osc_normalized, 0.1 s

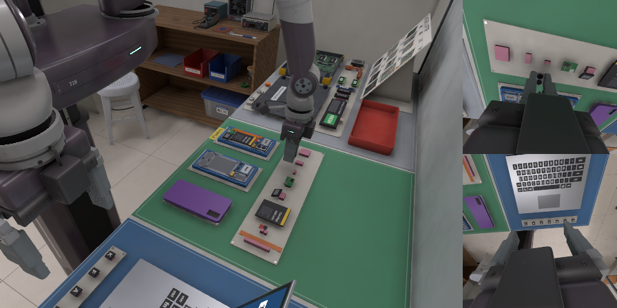R 299 -285 1066, 0 0 -100, 0 -100 0, 94. L 486 230 853, 0 0 -100, -10 -100 0, 17. Base. Camera 550 -417 1362, -27 73 -63, 93 37 2

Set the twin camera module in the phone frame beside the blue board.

[0.000, 0.000, 0.000, 0.000, 0.000, 0.000, -1.00, -0.092, -0.090, 0.002, 0.000, 0.000, 0.000, 0.69, 0.000, 0.000, 0.000]
